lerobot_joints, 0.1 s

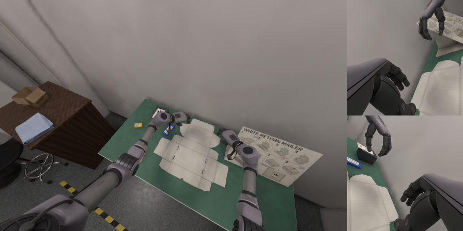R joints 31 4 50 -121 47 102, 669 -111 1028, 32 20 -93, 64 68 37, 36, tips 15 21 124, 23 72 126, 5 73 125, -13 73 122, -34 74 109. L joints 31 9 49 -117 49 101, 669 156 1028, 31 -19 -93, -65 67 -36, 36, tips 15 -21 124, 23 -72 126, 5 -73 125, -13 -73 122, -34 -73 109. Torso joints 657. Base. Camera 225 32 1760, 52 25 -81, 44 -90 0
{"right_j1.pos": 30.7, "right_j2.pos": 4.4, "right_j3.pos": 50.1, "right_j4.pos": -120.9, "right_j5.pos": 46.8, "right_j6.pos": 102.4, "right_grip.pos": 38, "right_thumb_x.pos": 15.1, "right_thumb_y.pos": 21.0, "right_thumb_z.pos": 124.1, "right_index_x.pos": 22.7, "right_index_y.pos": 72.2, "right_index_z.pos": 125.6, "right_middle_x.pos": 5.0, "right_middle_y.pos": 72.7, "right_middle_z.pos": 125.3, "right_ring_x.pos": -13.1, "right_ring_y.pos": 73.3, "right_ring_z.pos": 121.8, "right_little_x.pos": -33.7, "right_little_y.pos": 73.7, "right_little_z.pos": 109.3, "left_j1.pos": 31.0, "left_j2.pos": 8.7, "left_j3.pos": 49.1, "left_j4.pos": -116.8, "left_j5.pos": 48.7, "left_j6.pos": 100.7, "left_grip.pos": 38, "left_thumb_x.pos": 15.1, "left_thumb_y.pos": -20.9, "left_thumb_z.pos": 124.1, "left_index_x.pos": 22.7, "left_index_y.pos": -72.2, "left_index_z.pos": 125.6, "left_middle_x.pos": 5.0, "left_middle_y.pos": -72.7, "left_middle_z.pos": 125.3, "left_ring_x.pos": -13.1, "left_ring_y.pos": -73.0, "left_ring_z.pos": 121.8, "left_little_x.pos": -33.6, "left_little_y.pos": -73.4, "left_little_z.pos": 109.2, "t1.pos": 656.9, "forward.pos": 0.0, "left.pos": 0.0, "turn_left.pos": 0.0}

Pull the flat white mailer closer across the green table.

{"right_j1.pos": 30.6, "right_j2.pos": 4.5, "right_j3.pos": 51.2, "right_j4.pos": -121.6, "right_j5.pos": 47.4, "right_j6.pos": 103.4, "right_grip.pos": 38, "right_thumb_x.pos": 14.3, "right_thumb_y.pos": 20.8, "right_thumb_z.pos": 124.4, "right_index_x.pos": 22.8, "right_index_y.pos": 72.3, "right_index_z.pos": 125.7, "right_middle_x.pos": 5.0, "right_middle_y.pos": 73.0, "right_middle_z.pos": 125.4, "right_ring_x.pos": -13.5, "right_ring_y.pos": 73.1, "right_ring_z.pos": 121.8, "right_little_x.pos": -33.8, "right_little_y.pos": 73.5, "right_little_z.pos": 109.3, "left_j1.pos": 30.9, "left_j2.pos": 8.8, "left_j3.pos": 50.1, "left_j4.pos": -117.4, "left_j5.pos": 49.2, "left_j6.pos": 101.7, "left_grip.pos": 38, "left_thumb_x.pos": 14.4, "left_thumb_y.pos": -20.7, "left_thumb_z.pos": 124.4, "left_index_x.pos": 22.8, "left_index_y.pos": -72.3, "left_index_z.pos": 125.6, "left_middle_x.pos": 5.0, "left_middle_y.pos": -72.9, "left_middle_z.pos": 125.3, "left_ring_x.pos": -13.5, "left_ring_y.pos": -73.3, "left_ring_z.pos": 121.8, "left_little_x.pos": -33.8, "left_little_y.pos": -73.2, "left_little_z.pos": 109.2, "t1.pos": 630.4, "forward.pos": 0.0, "left.pos": 0.1, "turn_left.pos": 0.0}
